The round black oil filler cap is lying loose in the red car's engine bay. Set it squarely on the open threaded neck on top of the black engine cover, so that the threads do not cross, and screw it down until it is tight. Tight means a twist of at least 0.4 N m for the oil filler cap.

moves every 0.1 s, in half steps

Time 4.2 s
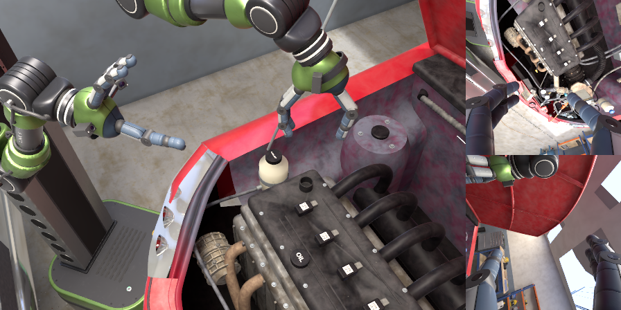C551 R464608361587463467466407515126t500425646i512574647m488574647e364684400 L527645380498598483596497473075t500546646i512455647m488455647e448610451

L494498507
hold
R497498504
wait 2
R497502504 L497500505
R497508504e502510498 L497508505e502506500
R497520504e502520498 L495520505e502516500
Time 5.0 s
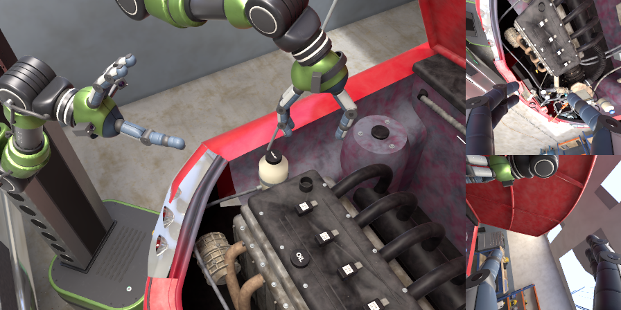C551 R463608361587463467466407515126t500425646i512574647m488574647e364685400 L527645380499598483596497473075t500546646i512455647m488455647e448612451

R497532504e504534499 L495532503e502528500
R497544504e502544498 L497544504e502538500
R500556502e498552502 L497554504e502548500
R500562502e493556503 L497562504e502554500
R497564504e493556503 L497562504e502554500
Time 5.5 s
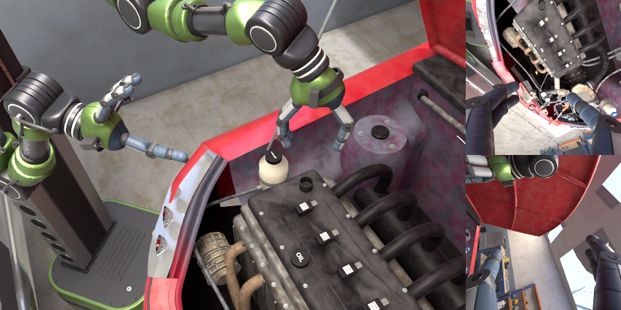C551 R464618361587463467466407515126t500425646i512574647m488574647e363693400 L527655380499598483596497473075t500546646i512455647m488455647e448621451

R497560504e498558502 L497560504e502552500
R497558504e500558500 L497560504e502552500
R497554504e504556499 L497554504e502550500
R497554504e504556499 L497554504e502550500
R497554504e502556498 L497554504e502552500
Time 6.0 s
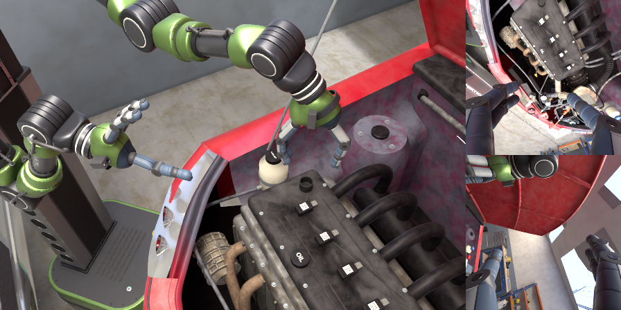C551 R463630361587463467466407515126t500425646i512574647m488574647e362705401 L527667380499598483596497473075t500546646i512455647m488455647e448633451

R500556502e502556500 L497558505e502552500
R500554502e502556498 L497554505e502552500
R500556502e502556500 L497554505e502550500
R497552504e504556499 L497552504e502548500
R497554504e504556499 L497554504e502550500
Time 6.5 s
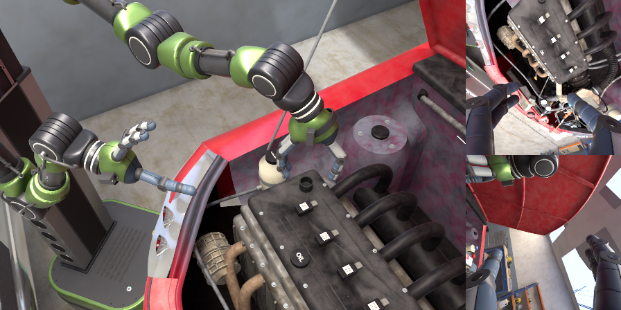C551 R463642361587463467466407515126t500425646i512574647m488574647e362717401 L527679381499598483596497473075t500546646i512455647m488455647e448644451

R497554504e504556499 L497554504e502550500
R497554504e504556499 L497554504e502550500
R497556504e502556498 L497556504e502552500
R497556504e502556498 L497556504e502552500
R500558502e500558500 L497556504e502552500
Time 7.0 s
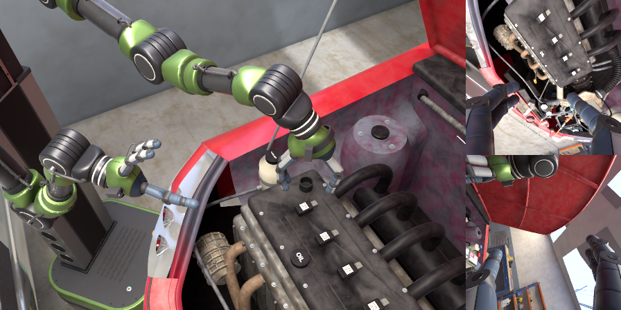C551 R463653362587463467466407515126t500425646i512574647m488574647e362728401 L527690380499598483596497473075t500546646i512455647m488455647e448656451

R500556502e502556498 L497556504e502552500
R500554502e504556499 L497554504e502550500
R497550504e507554497 L497550504e502550500
R497542504e513552495 L497542504e502544498
R497532504e513544495 L497532504e502534498
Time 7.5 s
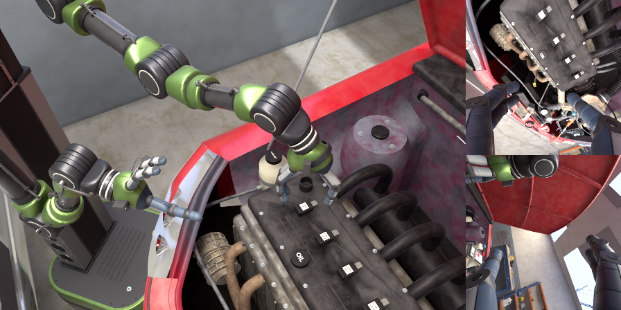C551 R463663361587463467466407515126t500425646i512574647m488574647e363739400 L527700381499598483596497473075t500546646i512455647m488455647e448667451

R497520504e511528496 L497520504
hold
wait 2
R500500502
R500500502
hold
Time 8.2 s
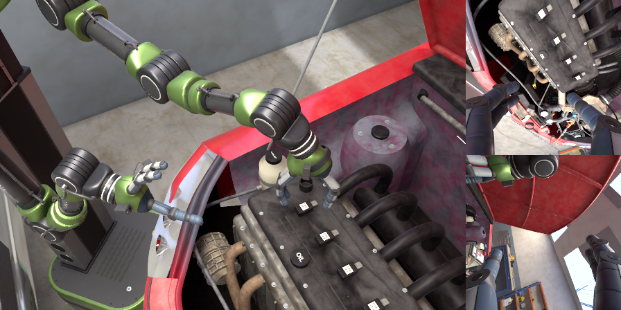C551 R463667362587463467466407515126t500425646i512574647m488574647e364743400 L527704381499598483596497473075t500546646i512455647m488455647e448670451

hold
R498504502 L497504504
R497514504e500514500 L495512503e502510500
R497526504e502526500 L495524503e502524500
R499538504e504540499 L497538504e502536500
R500548502e500548500 L497548504e502544500
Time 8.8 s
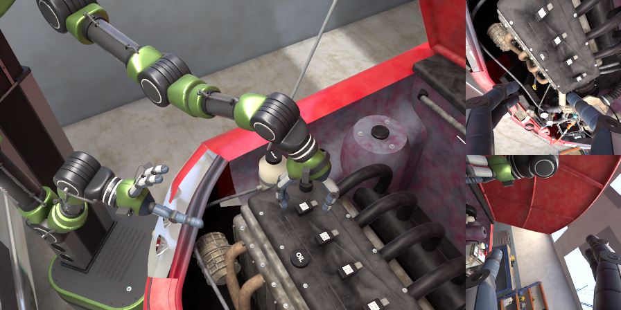C551 R463670362587463467466407515126t500425646i512574647m488574647e364746400 L527707380499598483596497473075t500546646i512455647m488455647e448673451

R500560502e493554503 L499560504e502552502
R498566502e489558504 L497564504e502556502
R497562504e493558503 L497562504e502554500
R497556504e500556500 L497556504e502552500
R498554502e502556498 L497554504e502550500
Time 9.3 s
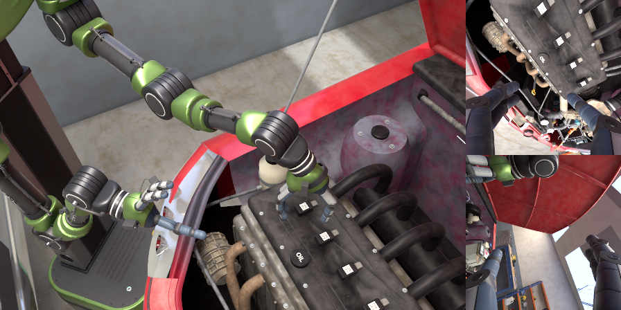C551 R463682362587463467466407515126t500425646i512574647m488574647e362758401 L527719381499598483596497473075t500546646i512455647m488455647e448685451

R500554502e502556498 L497554504e502552500
R500556502e500556500 L497556504e502552500
R500554502e502554498 L497554504e502550500
R497554504e500556500 L497556504e502550500
R497552504e502554498 L498552502e502550500
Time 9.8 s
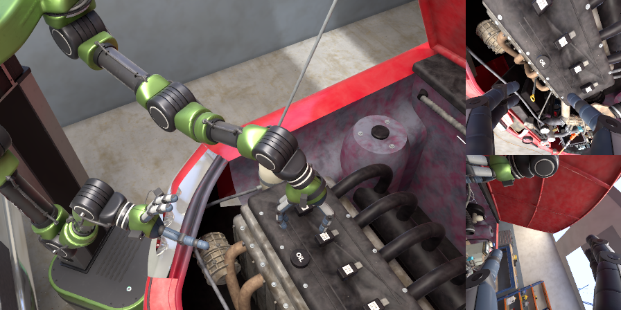C551 R463694361587463467466407515126t500425646i512574647m488574647e362769401 L527731381499598483596497473075t500546646i512455647m488455647e448696451

R497554504e502556500 L498554502e502550500
R500552502e504556499 L498552502e502550500
R500554502e502556498 L497554504e502552500
R500554502e502556498 L497554504e502552500
R498554502e502556498 L497554504e502552500
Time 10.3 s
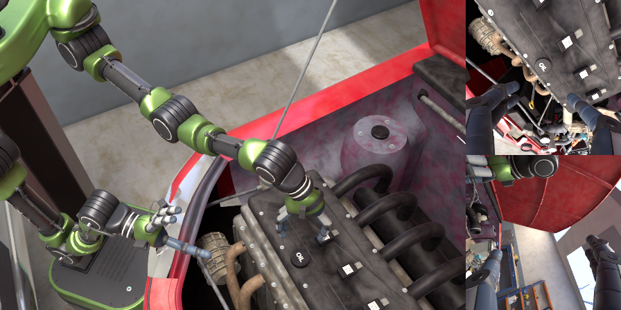C551 R463705362587462467466407515126t500425646i512574647m488574647e362780401 L527742380499598483596497473075t500546646i512455647m488455647e448708451

R498556502e500556500 L497554504e502552500
R498552502e502556498 L497552504e502550500
R497554504e500556500 L497554504e502552500
R499554504e502556500 L497554504e502550500
R499554504e502556498 L497554504e502550500
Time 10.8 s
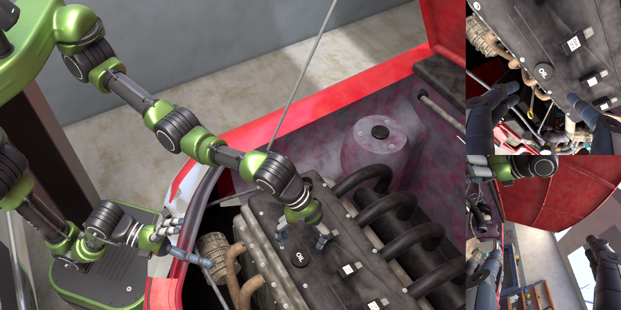C551 R463717362587463467466407515126t500425646i512574647m488574647e362792401 L527754381499598483596497473075t500546646i512455647m488455647e448719451

R500550502e507554497 L500550502e502548500
R498544502e513552495 L500544502e502546500
R498532502e513544495 L498532502e502536500
R498520502e509528496 L497520504
hold
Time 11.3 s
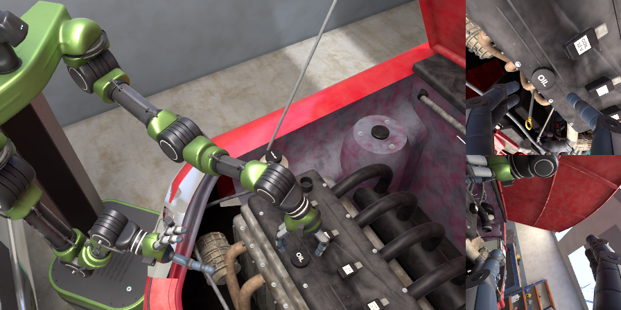C551 R463725361587463467466407515126t500425646i512574647m488574647e364801400 L527762381499598483596497473075t500546646i512455647m488455647e448728451

hold
hold
L499516504t500497500i500503500m500503500
L499530504t500493500i500504500m500504500
L499542506t500497500i500503500m500503500
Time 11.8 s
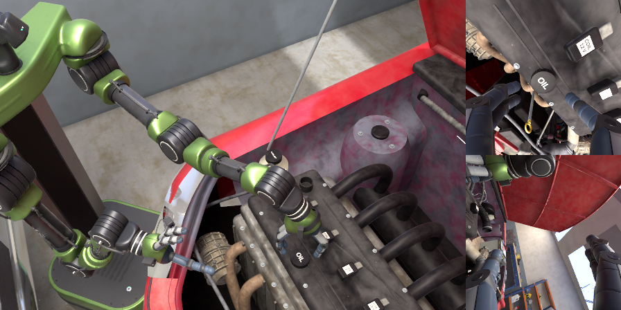C551 R463726361587463467466407515126t500425646i512574647m488574647e364802400 L527764381498598483596497473070t500544646i512456647m488456647e448729451

L499544506t500492499i500506499m500506499
L499542506t500501500i500501500m500501500
L499536504t500497500i500503500m500503500
L498528502t500495500i500505500m500505500
L498522502t500495500i500505500m500505500
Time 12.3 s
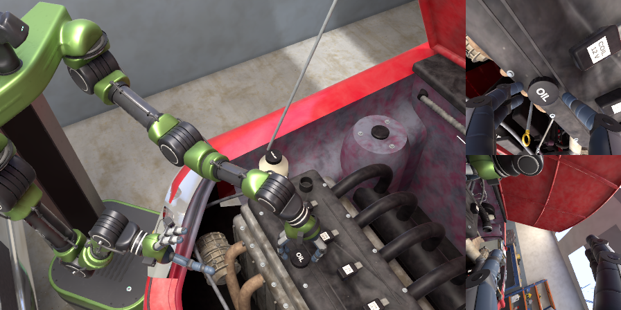C551 R463726361587463467466407515126t500425646i512574647m488574647e364802400 L527772381498598483596497473060t500538645i512461647m488461647e447733452

L498514502t500495500i500505500m500505500
Lt500495500i500505500m500505500
L497502504t500495500i500505500m500505500
Lt500495500i500505500m500505500
R500500502 Lt500499500i500505500m500501500
Li500501500
Lt500486496i500510498m500511498
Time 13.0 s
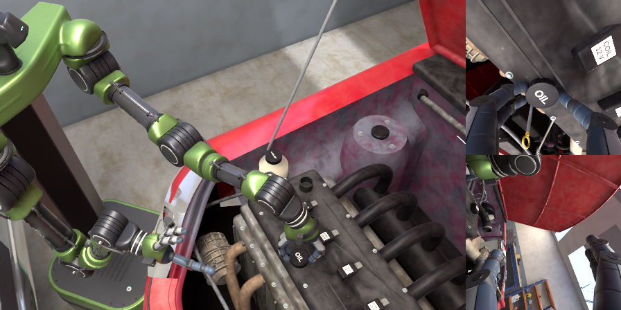C551 R463726362587463467466407515126t500425646i512574647m488574647e364802400 L527774381498598483596497473048t500532646i512467647m488467647e447734452

Lt500473490i500520495m500521494
Lt500465485i500528492m500529491
Li500528492
L497494504m500529491
L497478504i500529491
L499456506
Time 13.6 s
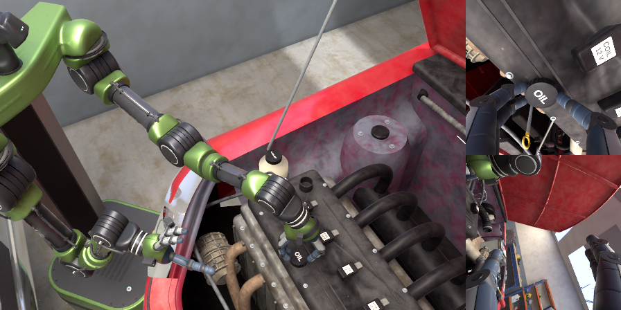C551 R463726361587463467466407515126t500425646i512574647m488574647e364802400 L527774381498599483596497473043t500528644i512468646m488469646e447734452

L500432508498498500500
L501424525500484500500
L505428546500460500500
L509442567500440500500
L511462584500428500500
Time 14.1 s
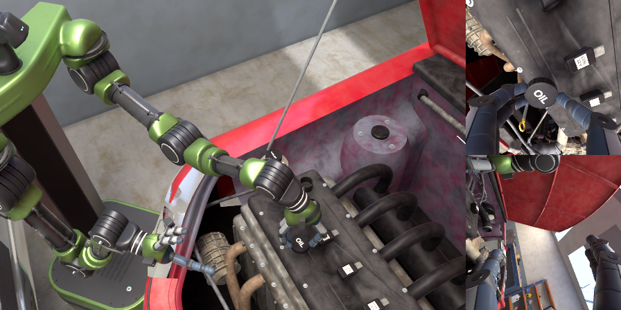C551 R463726361587463467466407515126t500425646i512574647m488574647e364802400 L528761387501598482599497489043t500528644i512468646m488469646e448733452

L513480597500424500500
L516492610502422500500
L518500620502424500500
L519504626502428500500
L519508626502438500500
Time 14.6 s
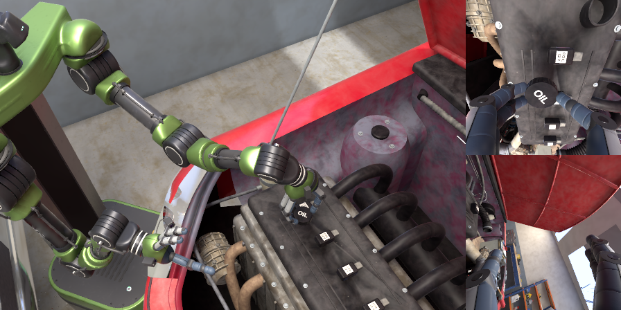C551 R463726362587463467466407515126t500425646i512574647m488574647e364802400 L532758405509598485593497536043t500528644i512468646m488469646e449741457

L518506622502450500500
L515508605502464500500
L513506586502476500500
L508504559
hold
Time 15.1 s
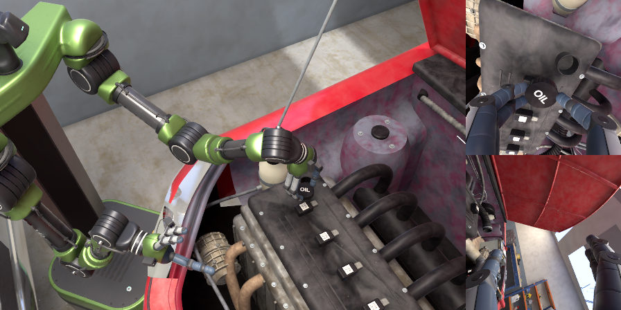C551 R463726362587463467466407515126t500425646i512574647m488574647e364802400 L535760428513598488578497562043t500528644i512468646m488469646e451748465

L501500516
hold
hold
hold
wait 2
L500498498t500469487m500529490
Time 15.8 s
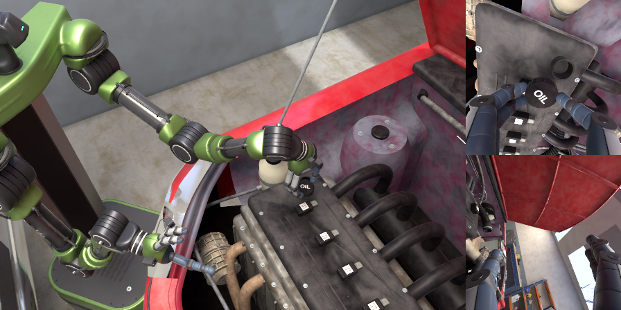C551 R463726362587463467466407515126t500425646i512574647m488574647e364802400 L536760430513599489578497562043t500528644i512468646m488469646e451748466

hold
hold
hold
hold
L499498514500494500500
L501500527500488500500
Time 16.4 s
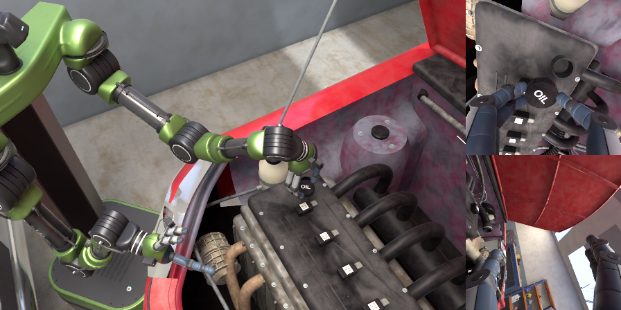C551 R463726362587463467466407515126t500425646i512574647m488574647e364802400 L536760429513599489578496563043t500528644i512468646m488469646e451748465

L502500537500476500500
L504502540498466500500
L503502535498460500500
L502502529500456500500
L501504525500456500500
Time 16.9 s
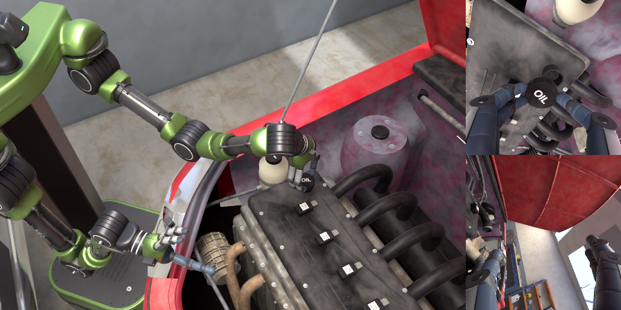C551 R463726362587463467466407515126t500425646i512574647m488574647e364802400 L537761436515598491565497576043t500528644i512468646m488469646e453748467

L501504523500456500500
L500506518500458498500
L501504516500462498500
L499506514500468500500
L500506512500472500500
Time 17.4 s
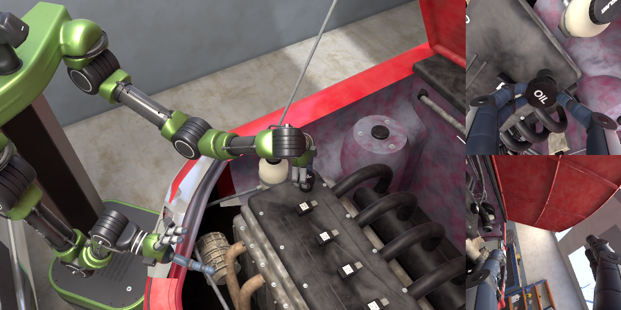C551 R463726362587463467466407515126t500425646i512574647m488574647e364802400 L538762440518598496538497592043t500528644i512468646m488469646e454744467

L498510510500478500500
L498512508500486500500
L499510506500492500500
hold
hold
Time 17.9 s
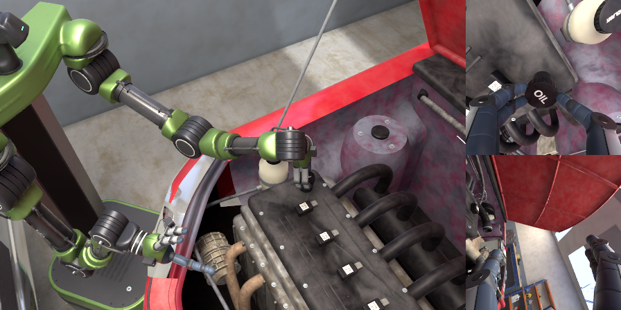C551 R463726362587463467466407515126t500425646i512574647m488574647e364802400 L538764441518598498528497596043t500528644i512468646m488469646e454743467

hold
hold
L498502502
L500506502
L499510504
L499512504
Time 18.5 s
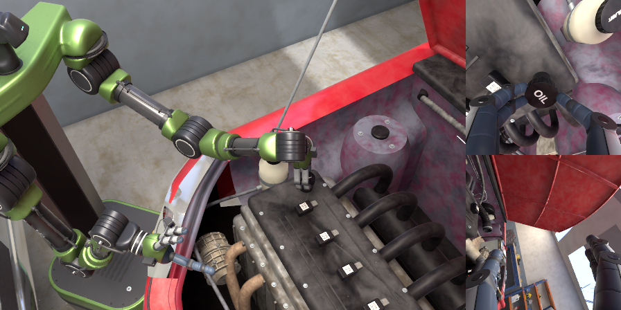C551 R463726362587463467466407515126t500425646i512574647m488574647e364802400 L538766441518598498528497596043t500528644i512468646m488469646e454744467

L499514504
L500514502
L498514502t500469488
L498512502
L498512502
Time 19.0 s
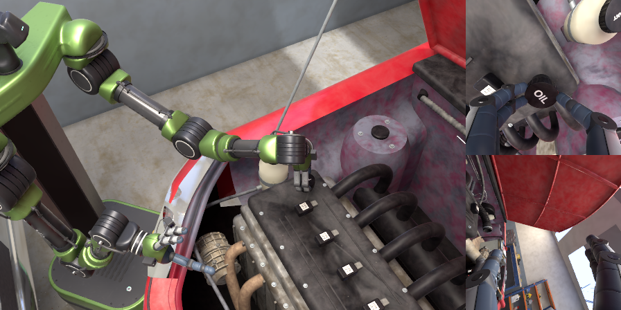C551 R463726362587463467466407515126t500425646i512574647m488574647e364802400 L538769441518598498528497596043t500528644i512468646m488469646e454745467

L498510500
L498510502
L498498502
hold
hold
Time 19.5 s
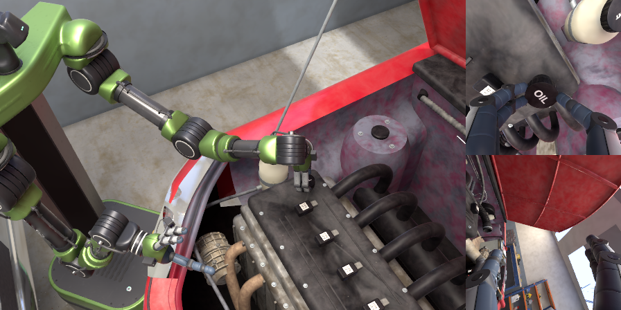C551 R463726362587463467466407515126t500425646i512574647m488574647e364802400 L538769441518598498528497596043t500529644i512468646m488469646e454745467

hold
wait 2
L497498504500518500500
L499498504500538500500
L499500504500566500500
L502500502500588498500
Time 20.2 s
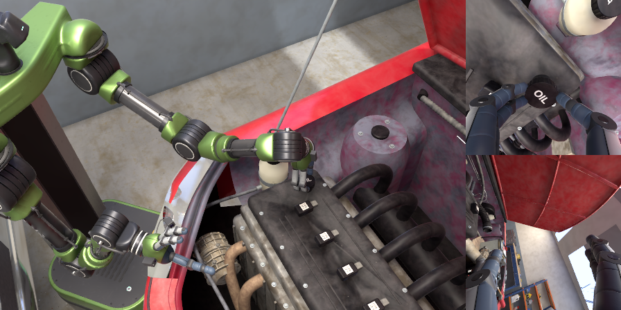C551 R463726362587463467466407515126t500425646i512574647m488574647e364802400 L538769441516598494549497587043t500529644i512468646m488469646e453749469

L502500502500602498500
L502500502500608498500
L504500503500610498500
L504500501500610498500
L504500501498610500500
